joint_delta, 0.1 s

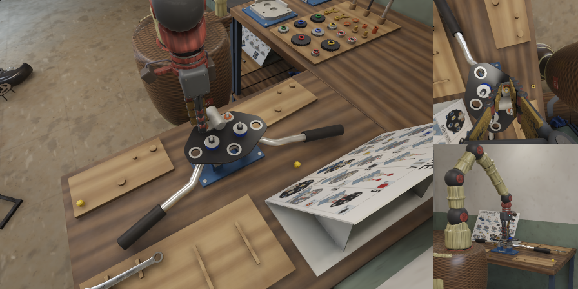R joints 14 -5 35 112 0 38 -95, 438 -99 991, 0 -1 -100, -99 14 0, 19. Torso joints 245. Camera 807 -197 1422, -54 20 -82, 43 90 -7

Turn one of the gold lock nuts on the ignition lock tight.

R501503499498507500303509
